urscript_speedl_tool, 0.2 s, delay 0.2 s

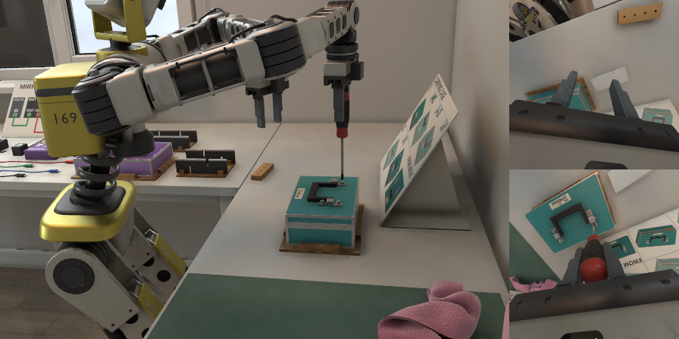R 173 303 1150, -1 100 -1, 41 1 91, 29. L 15 351 1316, 0 100 0, 68 0 73, 52. Base. Camera 552, -2 34 94, 100 6 0

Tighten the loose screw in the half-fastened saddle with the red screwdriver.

speedl(in_tool([0.001, 0.001, 0.025, -0.01, 0.00, -0.08]), a=5) # right
rq_move(254) # right
speedl(in_tool([0.000, 0.000, 0.000, 0.00, 0.00, 0.00]), a=5) # left
rq_move(135) # left
set_base([0.000, 0.000, 0.00])
